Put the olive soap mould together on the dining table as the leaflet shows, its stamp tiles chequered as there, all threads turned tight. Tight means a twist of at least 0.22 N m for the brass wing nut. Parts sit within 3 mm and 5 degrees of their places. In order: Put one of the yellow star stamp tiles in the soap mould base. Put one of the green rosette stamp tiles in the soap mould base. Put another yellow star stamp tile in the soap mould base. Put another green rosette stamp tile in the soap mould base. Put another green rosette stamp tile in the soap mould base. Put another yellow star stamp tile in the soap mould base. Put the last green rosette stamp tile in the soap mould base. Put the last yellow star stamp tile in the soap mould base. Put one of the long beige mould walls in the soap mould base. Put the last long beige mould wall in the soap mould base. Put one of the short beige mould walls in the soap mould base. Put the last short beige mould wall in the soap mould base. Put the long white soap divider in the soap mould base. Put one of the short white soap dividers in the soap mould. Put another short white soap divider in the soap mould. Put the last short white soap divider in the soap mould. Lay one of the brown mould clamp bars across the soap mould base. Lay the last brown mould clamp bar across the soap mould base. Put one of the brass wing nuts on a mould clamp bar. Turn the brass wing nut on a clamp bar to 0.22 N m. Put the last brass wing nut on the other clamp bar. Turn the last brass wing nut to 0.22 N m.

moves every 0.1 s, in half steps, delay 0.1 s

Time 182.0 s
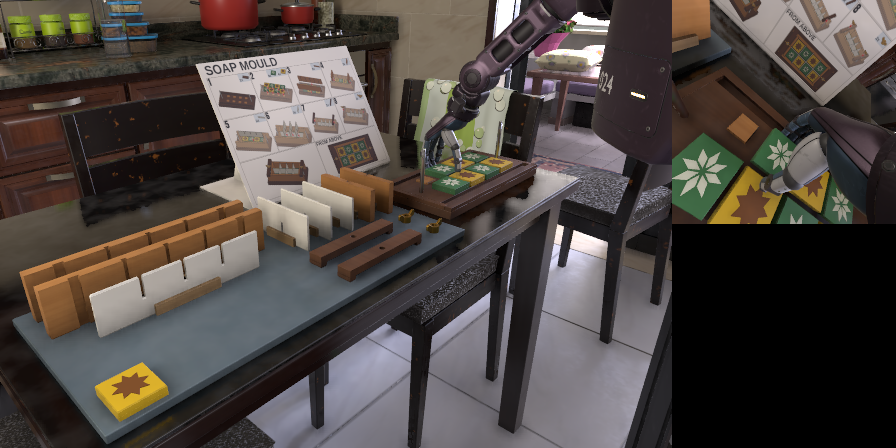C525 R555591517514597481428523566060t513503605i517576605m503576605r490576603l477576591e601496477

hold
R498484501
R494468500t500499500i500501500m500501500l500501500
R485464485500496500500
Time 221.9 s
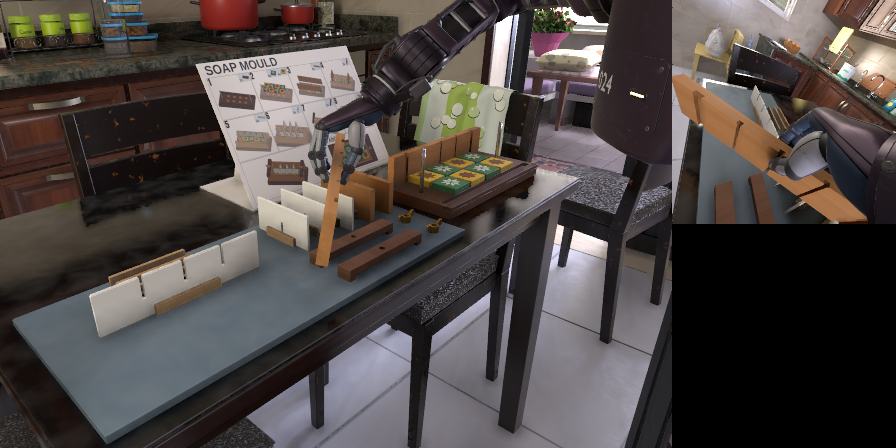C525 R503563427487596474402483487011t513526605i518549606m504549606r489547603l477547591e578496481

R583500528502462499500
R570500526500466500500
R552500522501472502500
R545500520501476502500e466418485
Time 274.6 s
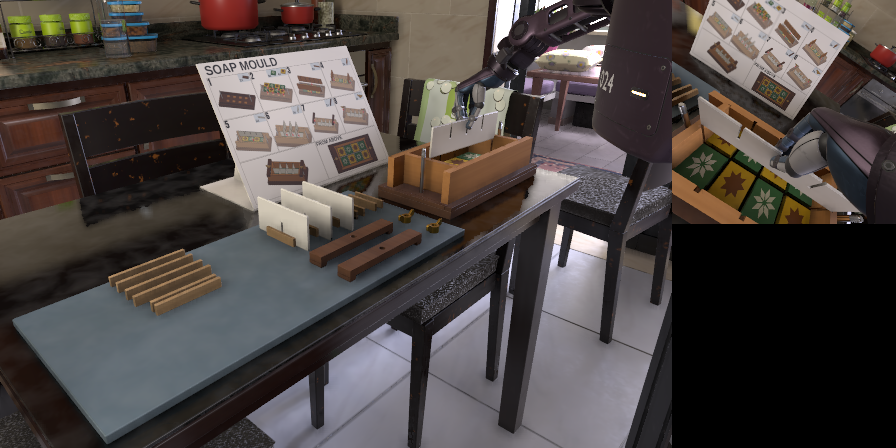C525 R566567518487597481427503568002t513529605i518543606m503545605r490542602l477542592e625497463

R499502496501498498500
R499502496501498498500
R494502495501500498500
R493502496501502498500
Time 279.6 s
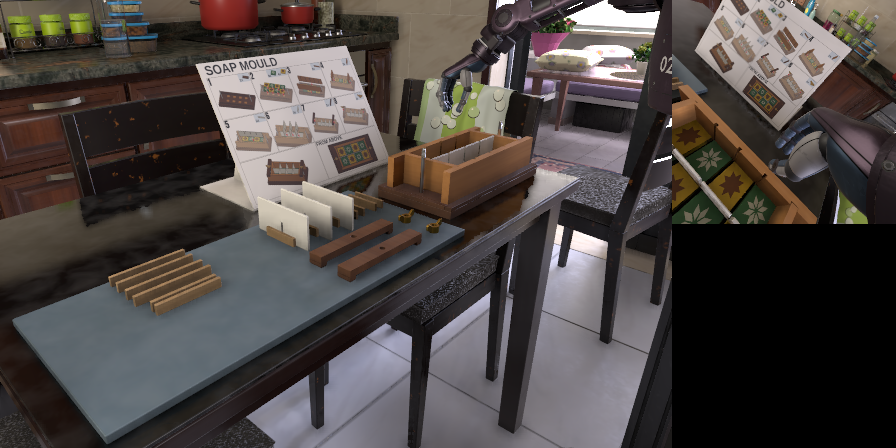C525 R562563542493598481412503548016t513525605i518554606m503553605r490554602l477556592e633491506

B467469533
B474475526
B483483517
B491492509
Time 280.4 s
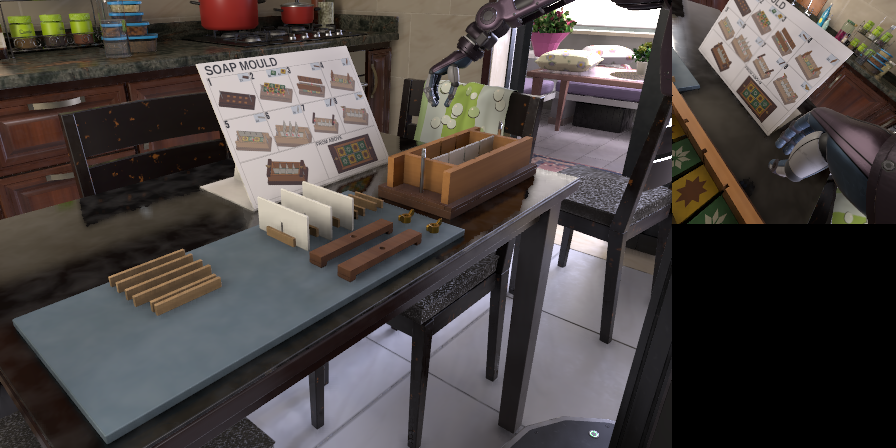C525 R559563551495598481408503539016t513525605i518554606m503553605r490554602l477556592e634491520

hold
hold
hold
R491490484500494500500t500498500i500501500m500502500r500502500l500502500
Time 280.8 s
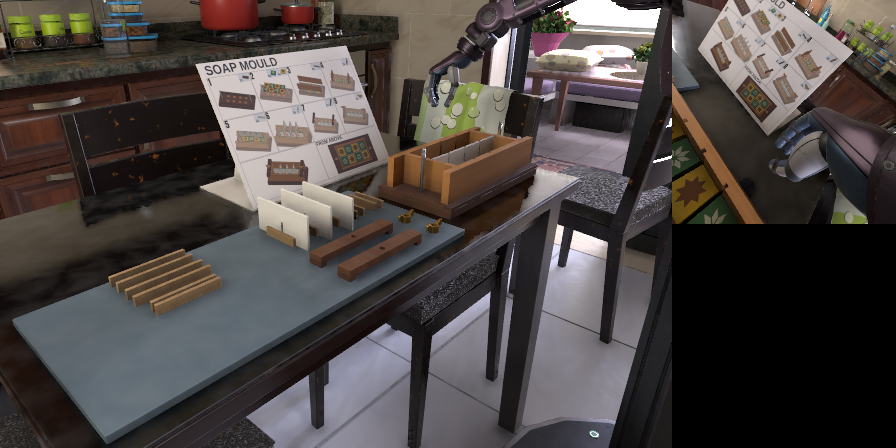C525 R559563552495598480408503539016t513525605i518554606m503553605r490554602l477556592e634491520

R481482470502488499500
R464476448502478501500i500501500
R448474428502468501500
R439476418504464501500
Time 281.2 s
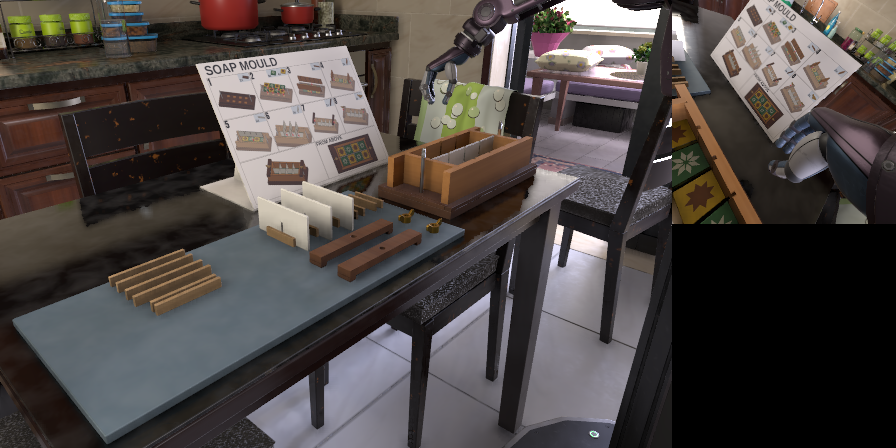C525 R555560546496598481405502530019t512523605i518555606m503555605r490556602l477558592e633489520

R434480415504464501500
R432484416504464501500
R428486417504462501500
R426490417504464501500
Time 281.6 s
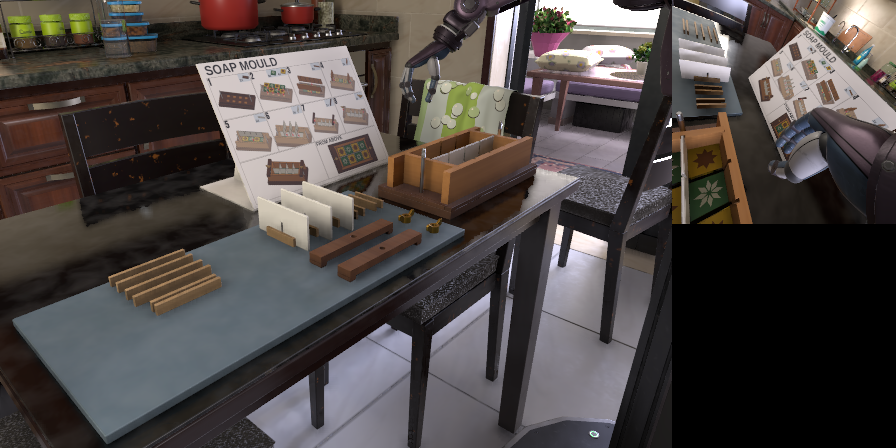C525 R542556528501599484400501504020t512523605i518555606m503555605r490556602l477558592e624487523

R425494420504466501500
R423500420504466501500
R423504420505464503500
R425512420507464502500
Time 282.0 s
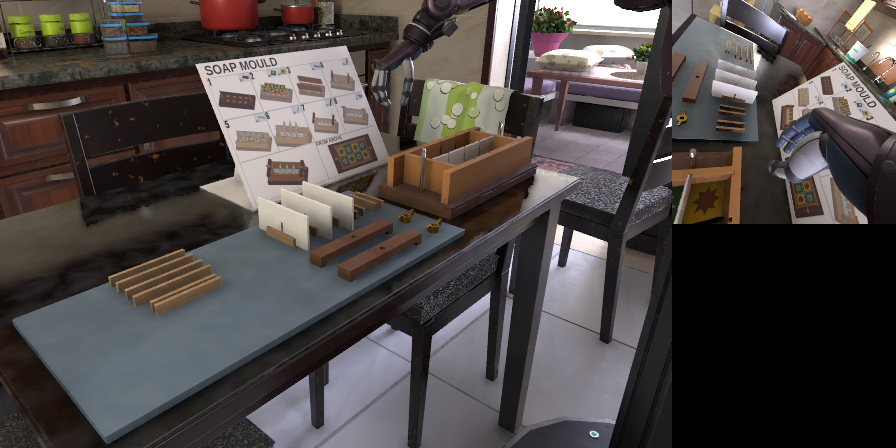C525 R524555509504599489403501474020t512523605i518555606m503555605r490556602l477558592e604490525

R425516420507466504500
R429524420507466504500
R434528421507466504500
R437534418508464506500
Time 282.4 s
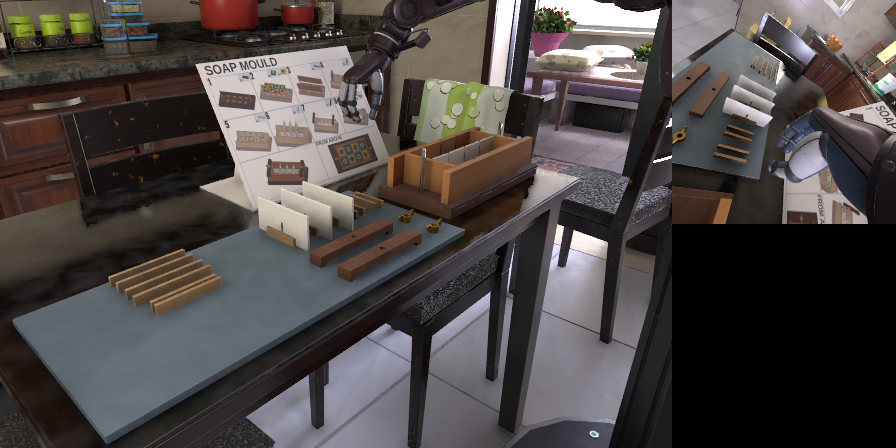C525 R510558495505600494412501453020t512523605i518555606m503555605r490556602l477558592e590494523

R441540419507464509500
R444546420507466509500
R449548425506468507500
R461544438504474507500
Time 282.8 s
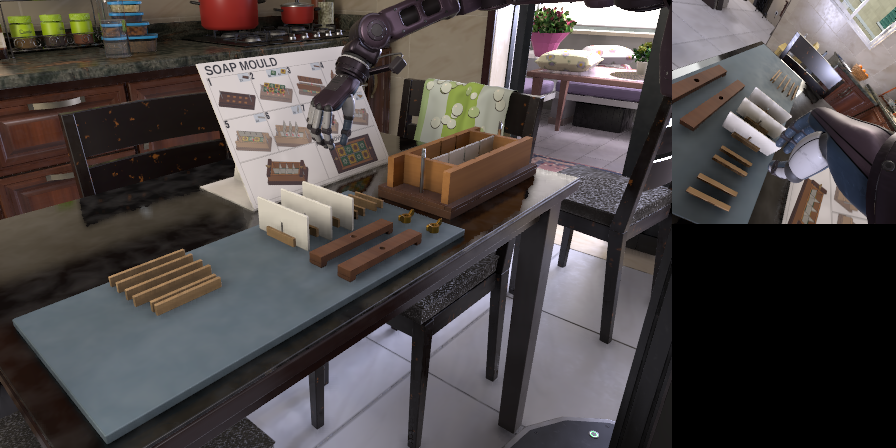C525 R496569476500600501429501429020t512523605i518555606m503555605r490556602l477558592e567503513

R475536455504482505500
R490528478503490503500
R498520492
R502512499
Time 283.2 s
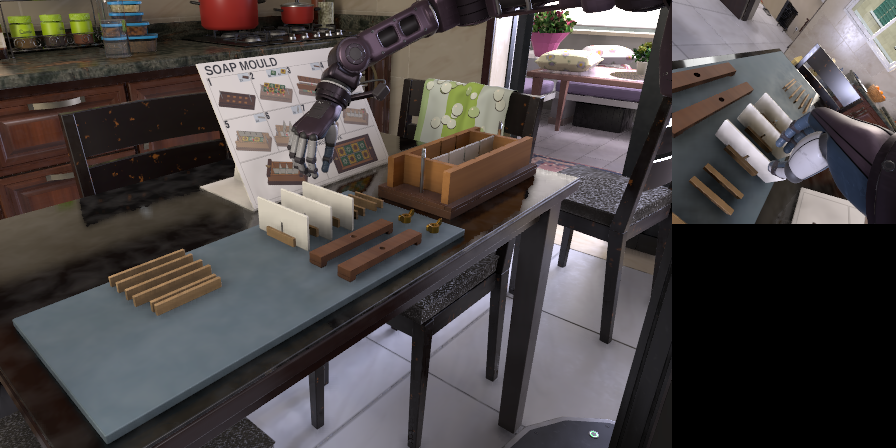C525 R491576468497600503438500421020t512523605i518555606m503555605r490556602l477558592e562507509

R502504499
hold
R501500498
hold
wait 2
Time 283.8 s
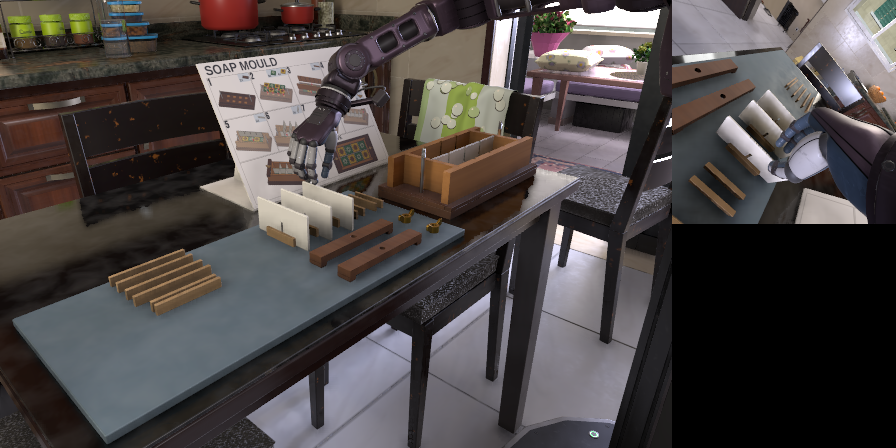C525 R491578468497600502438500421020t512523605i518555606m503555605r490556602l477558592e561508509

hold
R504498499
hold
R504498499
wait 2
R501508498
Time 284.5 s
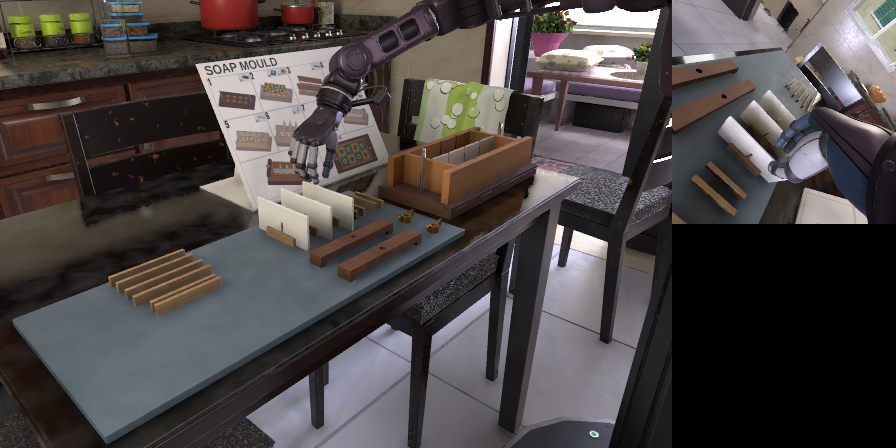C525 R491577468497600502438500421020t512523605i518555606m503555605r490556602l477558592e562508509

R501520498
R501528498
R501528498t500506500i500494500m500495500r500496500l500495500
R501522498e496504495
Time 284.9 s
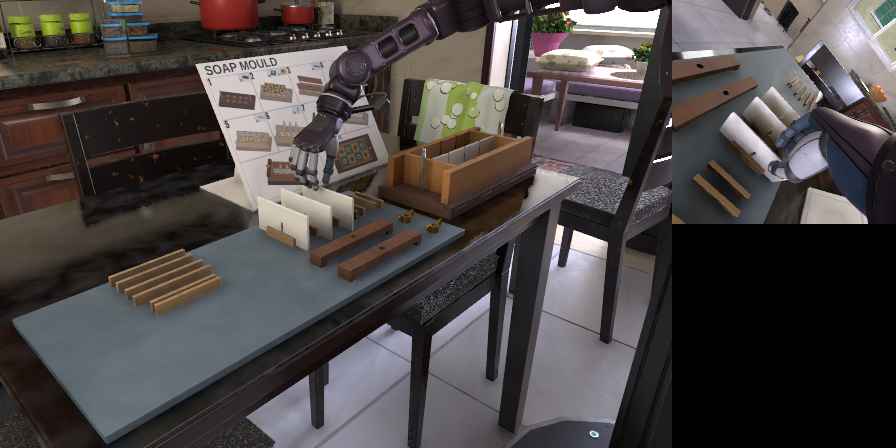C525 R491581468497600502438500421020t512523605i518555606m503555605r490556602l477558592e561509508

R503514497t500506500i500493500m500495500r500496500l500495500e497500497
R501506498t500505500i500493500m500495500r500496500l500495500
Rt500505500i500493500m500495500r500496500l500495500
Rt500505500i500494499m500495500r500496500l500495500
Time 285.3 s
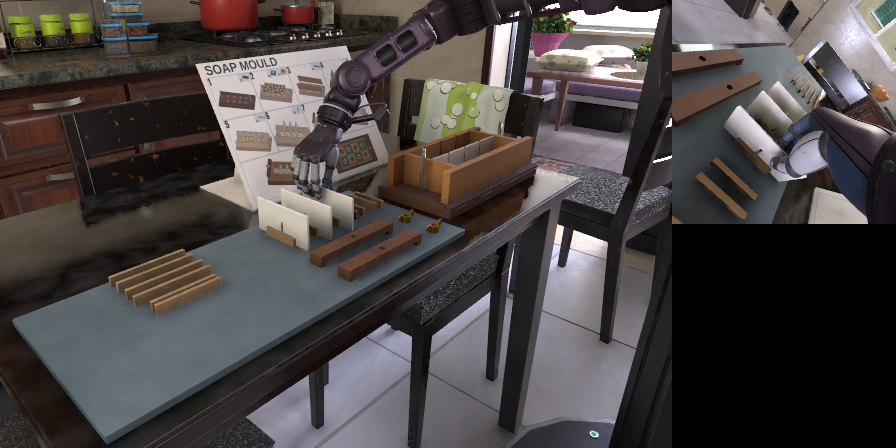C525 R491585468497600502438500421006t513530605i518548606m503549605r490551602l477552592e560510507

Rt500501500i500497499m501495500r500496500l500495500
Rt500505499i499495499m501500500r500490500l500492500
Rt501509497i499494498m500500499
hold
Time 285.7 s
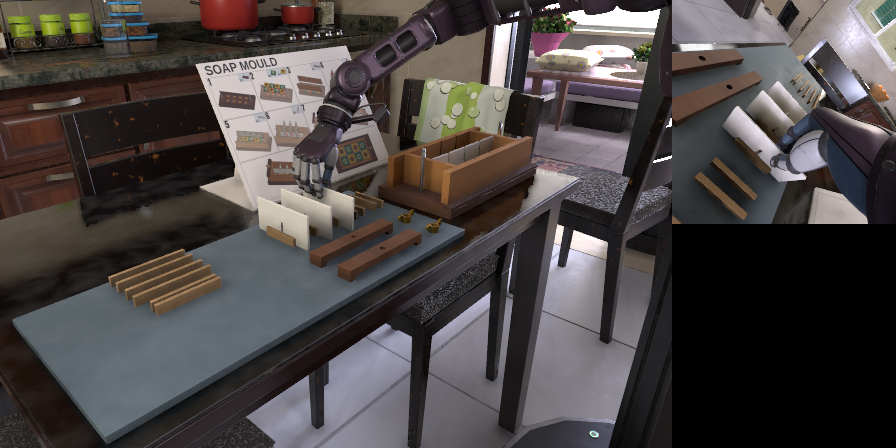C525 R491585468497600502438500421001t513531605i518545606m504545605r489543602l477543592e560510507

Ri500493498m500499500r500499499l500498500
R501496498t500509497m500499500r501498499
R501486498
R502472499
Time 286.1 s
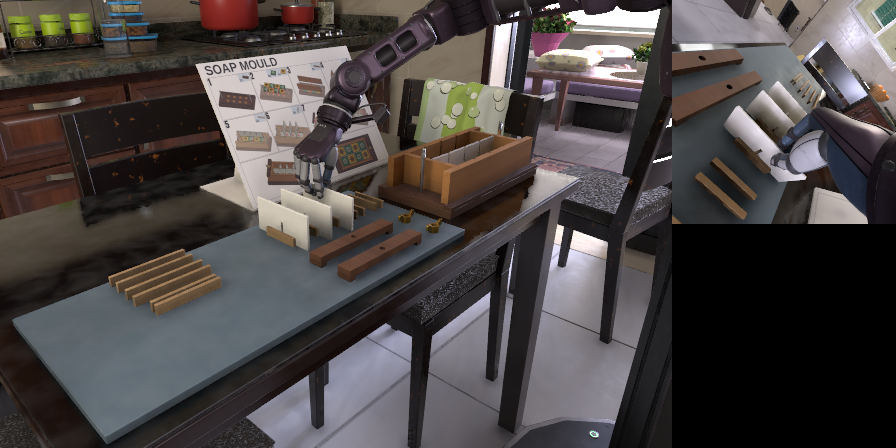C525 R491584468497600503438500421000t513531605i519544606m503544605r489542603l477540592e560510507

R507462504498500501500
R517458514498500499500
R532454532497498497500
R550448552494494493500
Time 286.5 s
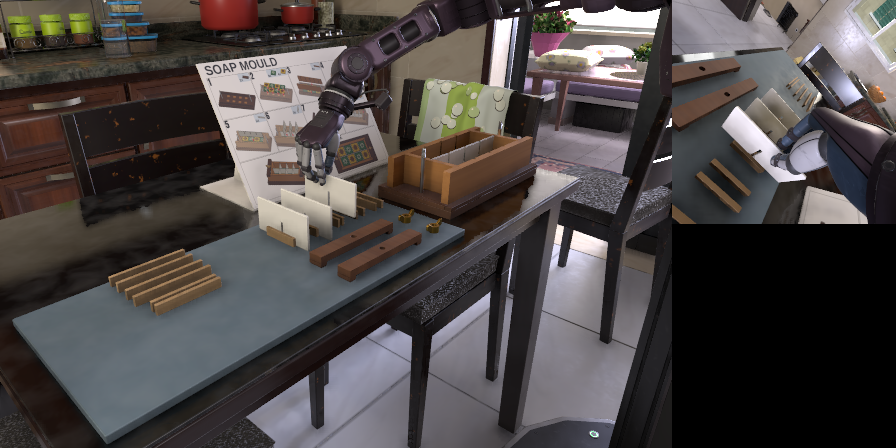C525 R493578470497600502438500421000t513531605i519544606m503544605r490542603l477540592e563507510

R564444563494492493500
R569446566494494493500
R573450564494496493500
R577454563494496493500
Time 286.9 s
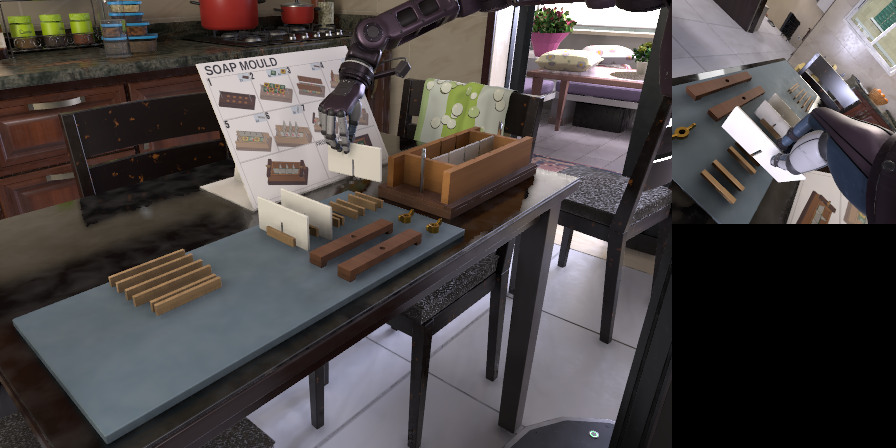C525 R506565484502600497442499419000t513531605i519544606m503544605r490542603l477540592e580498520

R580458562496496493500
R583462557496496495500e576472518
R587466556496498495500e583478514
R591470555
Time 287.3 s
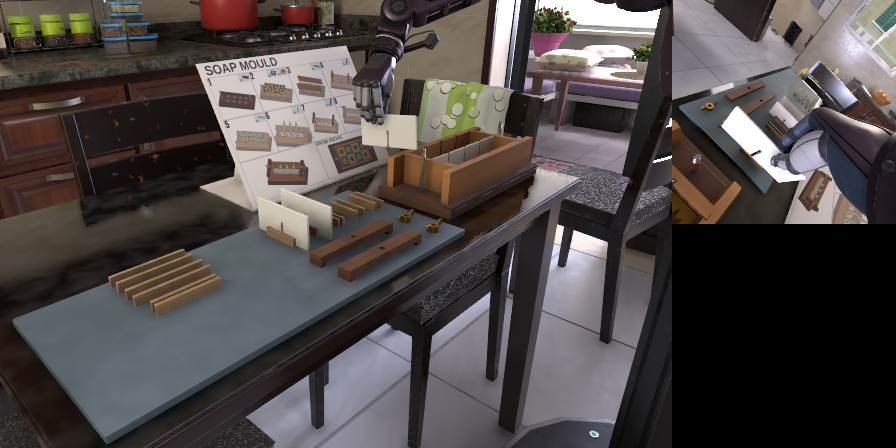C525 R523557497505600494444498417000t513531605i519544606m503544605r490542603l477540592e597491524

R593476554
R595482554
R595490554499500498500
R593498554
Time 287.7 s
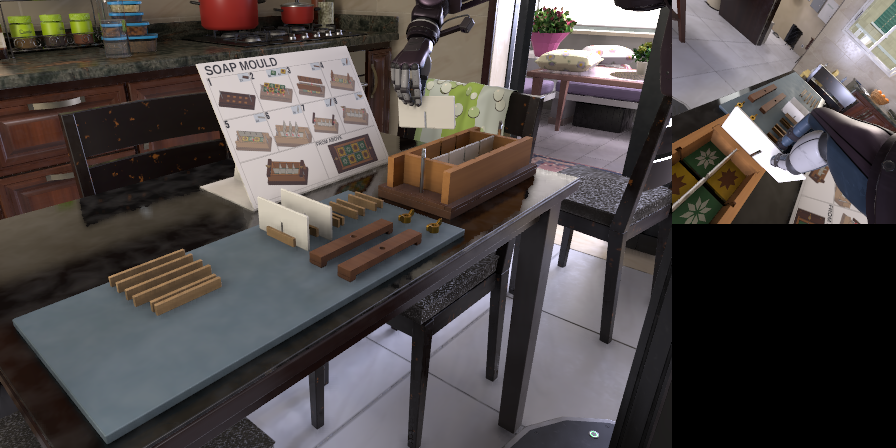C525 R541552508506600494443498418000t513531605i519544606m503544605r490542603l477540592e611488524

R591506555499502498500
R591512555
R586520554
R580526552
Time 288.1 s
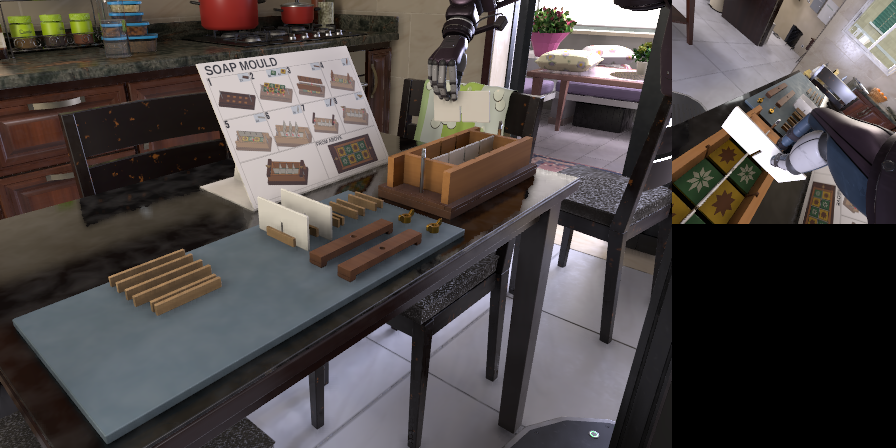C525 R561553521506600493443498418000t513531605i519544606m503544605r490542603l477540592e626486522

R561528539
R538528524
R518524512
R505520503
